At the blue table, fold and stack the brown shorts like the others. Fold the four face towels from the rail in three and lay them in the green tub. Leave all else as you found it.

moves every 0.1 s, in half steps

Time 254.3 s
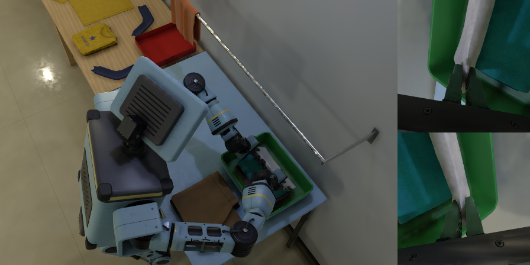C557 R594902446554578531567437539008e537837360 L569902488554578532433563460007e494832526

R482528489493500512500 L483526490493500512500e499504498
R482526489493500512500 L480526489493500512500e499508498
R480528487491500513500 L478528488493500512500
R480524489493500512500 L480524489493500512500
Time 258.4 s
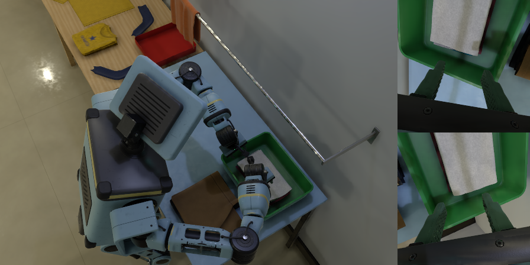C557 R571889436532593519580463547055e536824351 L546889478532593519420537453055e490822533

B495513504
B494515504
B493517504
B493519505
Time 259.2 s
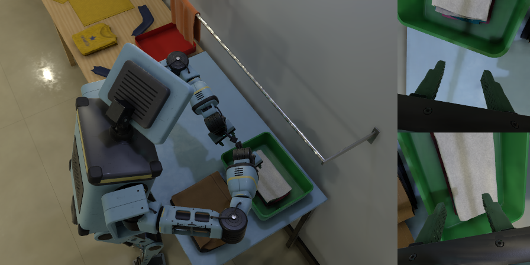C557 R559889455531593520578463550055e528824369 L533889496531593520422537450055e476822549

B489528507
B489530508
B488531509
B487533509
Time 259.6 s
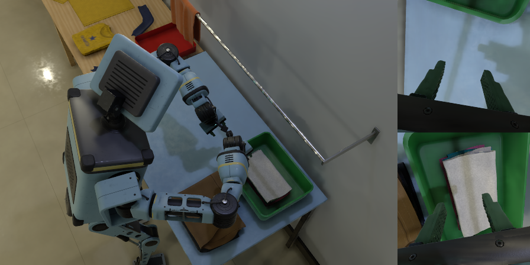C557 R550889469531593521577463552055e521824383 L523889510531593521423537448055e464822561

B487534510
B486535510
B486536510
B486537510
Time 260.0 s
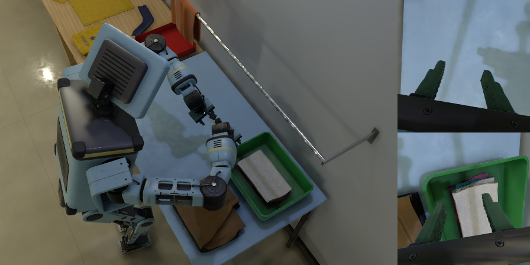C557 R539889486530593522575463554055e512824399 L510889526530593522425537446055e450822576

B485538510
B485539511
B485539511
B485539511
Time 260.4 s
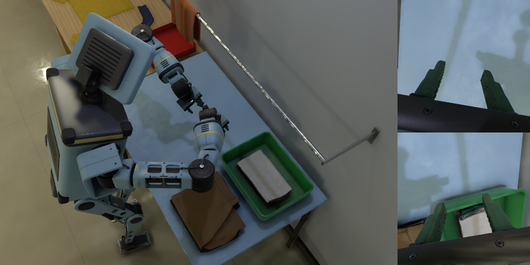C557 R526889505529593523574463557055e502824417 L496889544530593523426537443055e434822591

B484540511
B484540511
B485539510
B485539510
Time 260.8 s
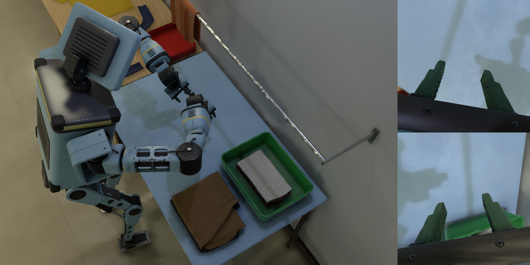C557 R511889523529593524572463559055e490824434 L480889561529593523428537441055e417822606

B485539511
B485538511
B486537510
B486537510
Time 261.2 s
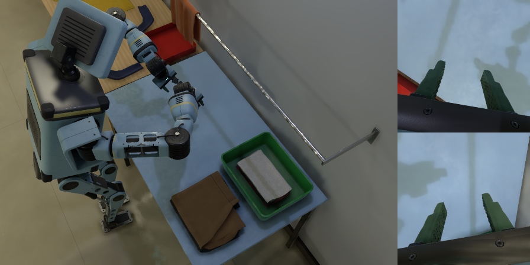C557 R497889540528593524570463561055e479824451 L465889577528593524430537439055e400822620

B486536510
B486535510
B487534509
B488532509
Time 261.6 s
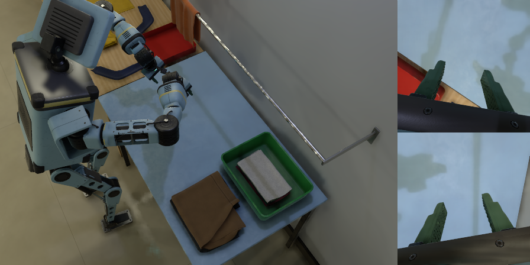C557 R484889556527593525568463563055e468824466 L450889591527593525432537437055e384822633

B488531509
B488529508
B489528507
B490526507
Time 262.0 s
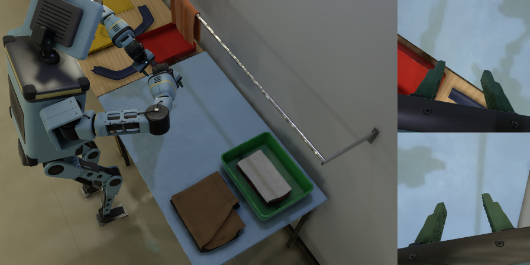C557 R472889568527593526566463565055e459824478 L437889603527593526434537435055e370822643

B491524507
B492522506
B492520505
B493519505
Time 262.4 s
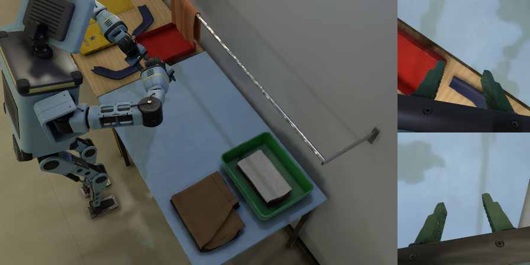C557 R463889578526593526565463566055e451824487 L428889612526593526435537434055e360822650

B494516505
B495514504
B495512503
B496509502
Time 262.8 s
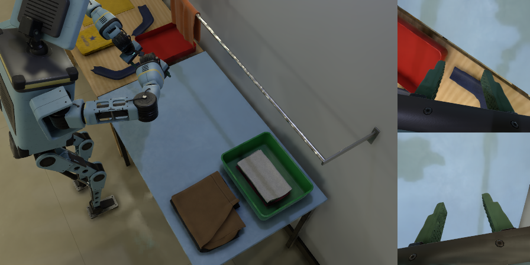C557 R457889584526593527564463567055e446824493 L421889618526593527436537433055e353822655

B497507502
B499505502
hold
hold
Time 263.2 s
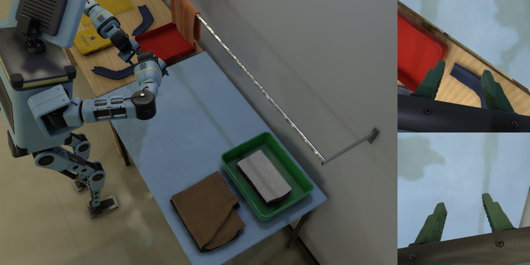C557 R455889586526593527564463567055e445824495 L419889620526593527436537433055e351822657

hold
hold
hold
hold
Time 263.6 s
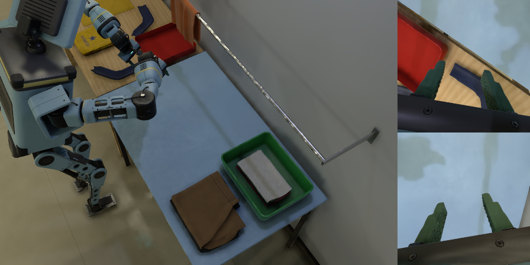C557 R455889586526593527564463567055e445824495 L419889619526593527436537433055e351822657

hold
R502500499501500498500 L502500501501500498500
R507494502509504489500 L510494507509504489500
R512488505517506478500 L518488513517506478500
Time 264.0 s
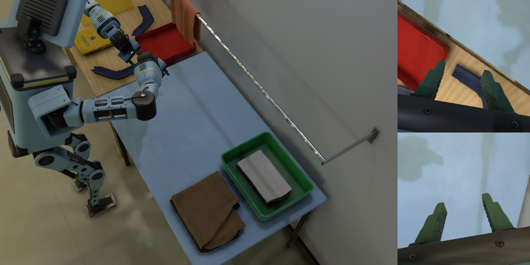C557 R456888586529591529563459565055e445824494 L420888620529591529437541434055e351822657

R514486504519506474500 L523486514521506473500
R514486504521506473500 L523486516521508473500
R516484504523508472500 L525484516521508473500
R516482504521508473500 L525484516521506473500
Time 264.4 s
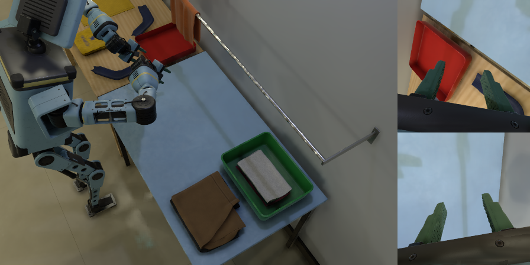C557 R459885587548577541556437554055e445826490 L425885624548577541444563446055e350821657

R514484504521506473500 L523484514521508473500e503496497
R514484504521506471500 L523484514521508473500
R514482504521508471500e499518498 L523482514521508473500
R513482502521508473503e498520499 L521484515521506473500
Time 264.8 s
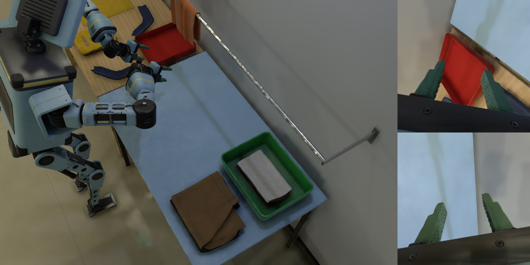C557 R462881588565558549543419539055e445831489 L431881627565558549457581461055e351821657

R513482502521506473500e498524499 L523482514521506473500
R513482502521506473500e496526501 L522480512521508473500
R511482503521508473500e495530506 L520484513521508473500
R511480503521508471500e494528508 L520480513521508473503
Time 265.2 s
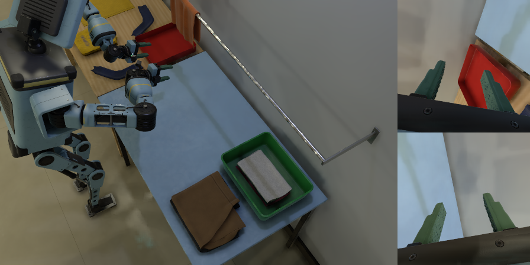C557 R465877588577535553527406523058e444836489 L436877630578535553474594477055e352823656

R511482501521508471500e494528508 L520482513521508473500
R510480499521506473500e495526510 L520482513521506473500
R510482499521506473500e493526512 L520482511521506473500
R510482499521506473500e494524514 L517482510520508475500
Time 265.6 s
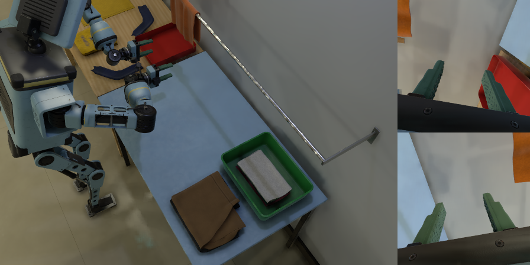C557 R467873589585509552507400506058e443842491 L440873633585509552493600494058e353826655

R506488500514504483500e495514510 L510488505512504484500
L502500501
hold
hold
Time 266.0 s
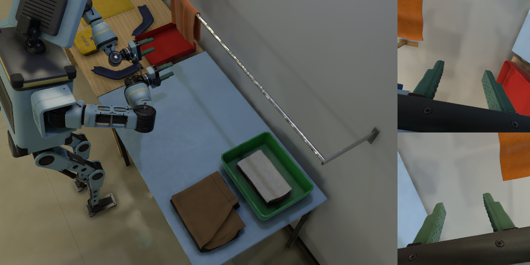C557 R468871589586500551500400499058e442844492 L441871633586500551500600500058e354827654

L500500500
hold
R507496504504500493500 L507496504504502493500
R520490511511500480500 L522490510513502480500e503532495
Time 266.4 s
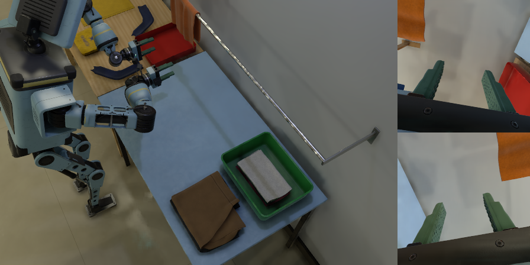C557 R469870589586495551496400497058e442844492 L443871634586495550504600503058e354828654

R529488514516500470497 L530486516517500472497e507546488
R532484516518500468500 L532484516518500468500e510546483
R529482514518500470500 L531482514518500468500e512540478
R527486513518500470500 L529486513518500470500e514542475
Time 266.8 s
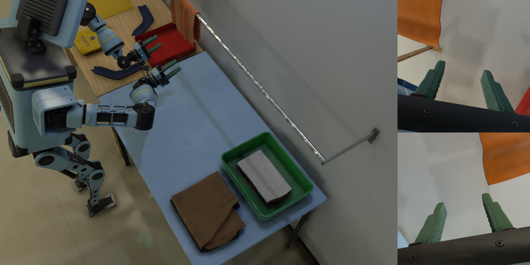C557 R476867593582468548473405483055e440848498 L449867637582468548527595516055e356838650

R529484513518500468500 L527484515518500468500e514540471
R527486515518500468500 L527486515518500470500
R527484515518500470497 L529484514518500470497
R527486513518500470500 L529484513518500468500e517550451
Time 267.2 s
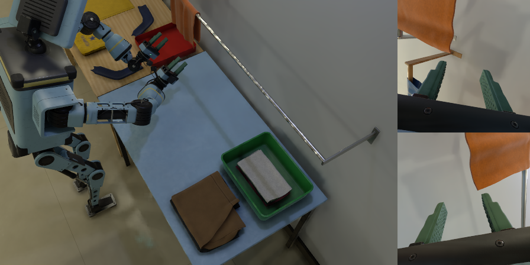C557 R482863596571443542451418471052e437853507 L456863641571443542549582529052e360846642

R519490509514500477500 L519490509514500475500e509546460
R507496504505500490500 Le503522480
L501498502
hold
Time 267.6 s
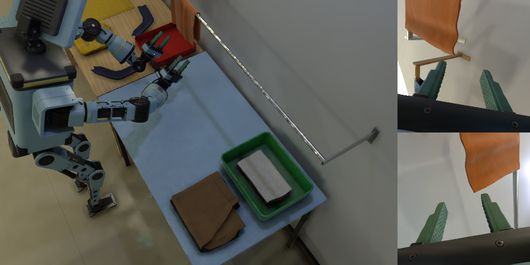C557 R484862597566436539445423467052e434855512 L457862642566436539555577533052e361852637

hold
hold
hold
hold
R512488507504500493500 L512486505505500494500
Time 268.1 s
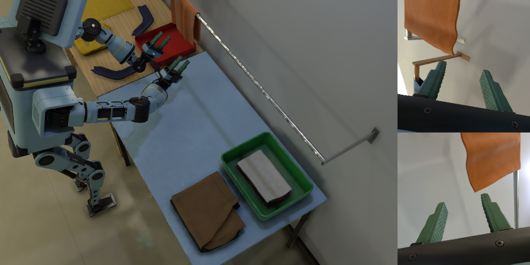C557 R484863597566436539445423467052e434855512 L457863642566436539555577533052e361852637

R526476511507500488500 L524474510507500490500
R531474514507500488500 L529472513507500488500
R529474514507500488500 L528472511507500488497
R520480513505500490500 L523476508505500490500
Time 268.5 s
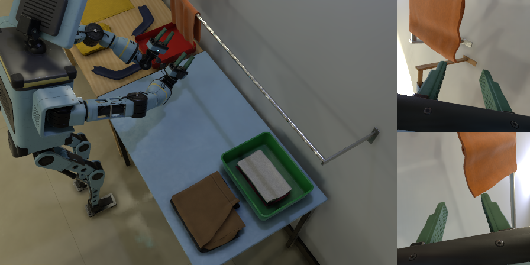C557 R490857600559428535438431463052e429856521 L463857644560428535562569537049e365854628

R515484508504500493500 L517484508504500493500
R514486506505502494500 L516488506504500493500
R514484506505502494500 L514482504502500493500
R507478504 L507476502501500498500
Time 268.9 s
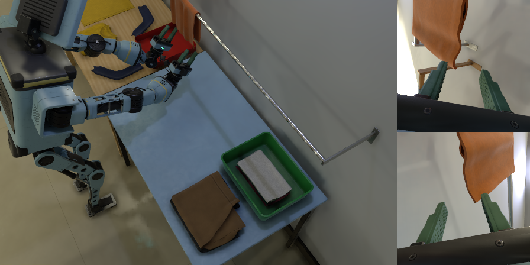C557 R493854601556423532434436461052e424858528 L466853645556424533566564539049e369859614

R502470501 L501470504
R502466501 L499466504
R502466501 L500466500
R502464499 L502466499
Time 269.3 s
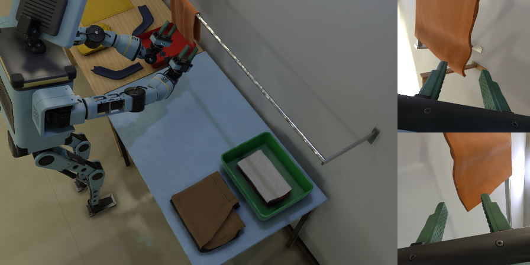C557 R493846602556423532434436461052e429853525 L467846646556424533566564539049e368851625

R502468499 L502468501
R500482500 L502480499
R500494500
L500500500
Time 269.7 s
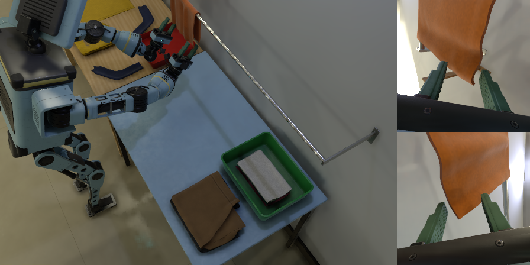C557 R494842602556423532434436461052e431850523 L467842646556424533566565539049e368848628

R500498500500500500460 L500498500500500500460
R500500500500500500460 L500500500500500500460
R500500500500500500460 L500500500500500500460
R500500500500498500470 L500500500500500500469
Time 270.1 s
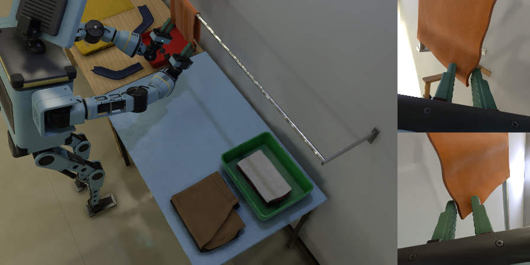C557 R494842602556423532434436461016e431850522 L467841646556424533566565539017e368848629

R500500500
L500500500
hold
hold
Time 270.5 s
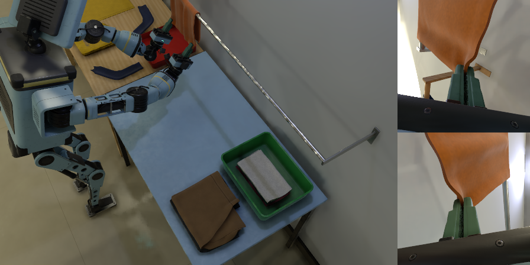C557 R494842602555423533434436461003e431850522 L467841646556424533566564539003e368848629

hold
hold
hold
hold
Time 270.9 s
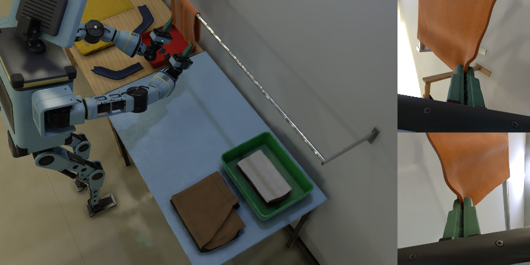C557 R494842602555423533434436461003e431850522 L467841646556424533566565539003e368848629

hold
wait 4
R488500493495502506500e519482474 L490502493495500506500
R475500486493502512500 L477504486493500512500
R467500480492500515500 L468502482492500515500e473458564
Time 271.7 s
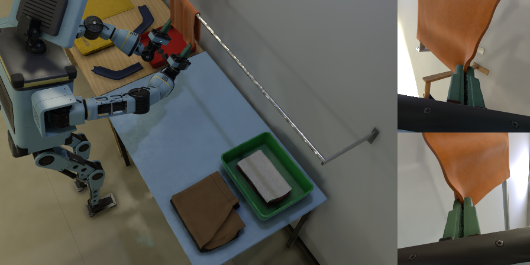C557 R491842600559427534437431463003e435847517 L465842644559427535563569537003e365845635

R463502480490498517500 L465504481490500517500e474460555
R465500479489500518500 L465504481491500519500
R465500479489500518500 L465502481490500517500
R465498481489500520500 L465500481487500520500
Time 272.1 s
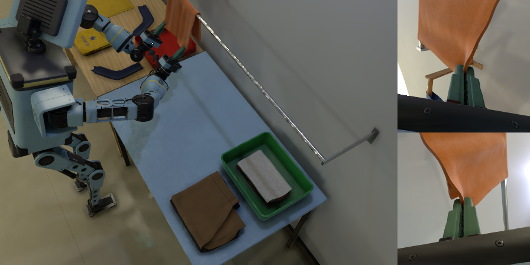C557 R483843596568439540447421469003e441843504 L457843640568439540553579531003e360837646

R467490480488500522500 L465490481486500523500
R467484480486500525500e514466456 L466484483486500525500
R467484478484500525500 L466484483486500525500
R467486480484500525500 L466486483484500525500e476462526
